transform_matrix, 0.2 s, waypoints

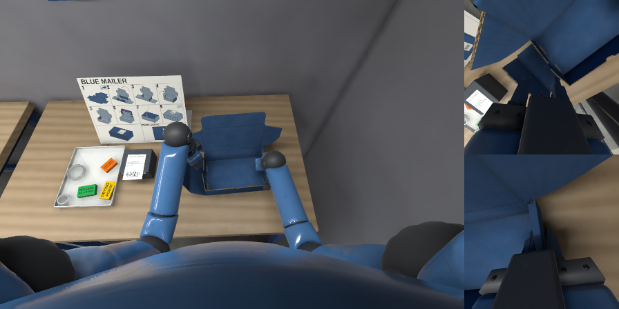R 506 -150 21, 40 2 -92, 7 -100 1, 22. L 462 125 159, 14 -5 -99, -75 -65 -8, 44. Base. Head -2 61. Camera 87 -3 877, 49 -2 -87, -3 -100 0
right matrix: 0.915 0.074 0.397 0.506 0.072 -0.997 0.019 -0.150 0.397 0.011 -0.918 0.021; gripper: 0.022
left matrix: 0.640 -0.755 0.144 0.462 -0.757 -0.652 -0.052 0.125 0.133 -0.076 -0.988 0.159; gripper: 0.044
base: 0.000 0.000 0.000
head: -0.033 1.068

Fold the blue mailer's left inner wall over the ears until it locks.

right matrix: 0.905 0.060 0.422 0.509 0.064 -0.998 0.004 -0.150 0.421 0.023 -0.907 0.002
left matrix: 0.851 -0.501 0.155 0.467 -0.495 -0.865 -0.080 0.151 0.174 -0.009 -0.985 0.170; gripper: 0.020
head: -0.034 1.068
